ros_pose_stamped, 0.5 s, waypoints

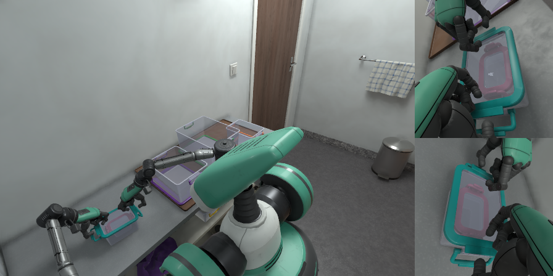R 582 116 77, 0 0 -100, 48 88 -1, 22, tips 17 21 107, 17 73 108, 6 43 74, -10 40 66, -22 39 60. L 605 272 74, -1 0 -100, -21 98 0, 22, tips 17 -21 107, 17 -73 107, 6 -44 74, -10 -40 66, -21 -39 60. Base. Camera -157 349 866, 61 -59 -54, -72 -69 -6
right_pose: {position: {x: 0.5819, y: 0.1157, z: 0.0768}, orientation: {x: -0.248, y: -0.969, z: 0.003, w: 0.001}}
right_gripper: {position: 0.0220}
right_thumb: {thumb_x: 0.0165, thumb_y: 0.0210, thumb_z: 0.1068}
right_index: {index_x: 0.0166, index_y: 0.0725, index_z: 0.1077}
right_middle: {middle_x: 0.0062, middle_y: 0.0434, middle_z: 0.0744}
right_ring: {ring_x: -0.0096, ring_y: 0.0400, ring_z: 0.0661}
right_little: {little_x: -0.0215, little_y: 0.0394, little_z: 0.0597}
left_pose: {position: {x: 0.6049, y: 0.2717, z: 0.0745}, orientation: {x: 0.108, y: -0.994, z: 0.001, w: 0.003}}
left_gripper: {position: 0.0218}
left_thumb: {thumb_x: 0.0166, thumb_y: -0.0213, thumb_z: 0.1065}
left_index: {index_x: 0.0166, index_y: -0.0728, index_z: 0.1074}
left_middle: {middle_x: 0.0063, middle_y: -0.0435, middle_z: 0.0744}
left_ring: {ring_x: -0.0096, ring_y: -0.0403, ring_z: 0.0659}
left_little: {little_x: -0.0213, little_y: -0.0390, little_z: 0.0595}
base: {forward: 0.0000, left: 0.0000, turn_left: 0.000}

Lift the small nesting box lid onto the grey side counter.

right_pose: {position: {x: 0.5819, y: 0.1158, z: 0.0692}, orientation: {x: -0.248, y: -0.969, z: 0.002, w: 0.001}}
right_gripper: {position: 0.0199}
right_thumb: {thumb_x: 0.0165, thumb_y: 0.0239, thumb_z: 0.1068}
right_index: {index_x: 0.0168, index_y: 0.0701, index_z: 0.1080}
right_middle: {middle_x: 0.0063, middle_y: 0.0435, middle_z: 0.0745}
right_ring: {ring_x: -0.0096, ring_y: 0.0400, ring_z: 0.0662}
right_little: {little_x: -0.0214, little_y: 0.0394, little_z: 0.0598}
left_pose: {position: {x: 0.6053, y: 0.2718, z: 0.0679}, orientation: {x: 0.108, y: -0.994, z: 0.001, w: 0.002}}
left_gripper: {position: 0.0196}
left_thumb: {thumb_x: 0.0166, thumb_y: -0.0243, thumb_z: 0.1065}
left_index: {index_x: 0.0168, index_y: -0.0702, index_z: 0.1085}
left_middle: {middle_x: 0.0062, middle_y: -0.0435, middle_z: 0.0750}
left_ring: {ring_x: -0.0097, ring_y: -0.0396, ring_z: 0.0659}
left_little: {little_x: -0.0203, little_y: -0.0390, little_z: 0.0597}
base: {forward: 0.0000, left: -0.0001, turn_left: 0.000}
